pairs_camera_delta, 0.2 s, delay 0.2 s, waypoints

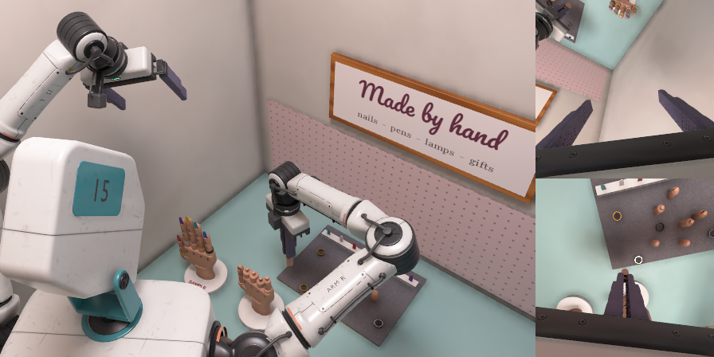R 55 188 1241, 6 73 68, 49 57 -66, 6. L -247 -171 1017, 19 22 96, -98 12 17, 128. Base. Camera 1930, -6 -73 -68

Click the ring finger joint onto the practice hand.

R: position x=-15 y=-10 z=-32 rotation rx=-2.5 ry=-29.7 rz=-27.7 grip=-6 | L: position x=+0 y=+0 z=+0 | base forward=+0 left=+0 turn_left=+0.0
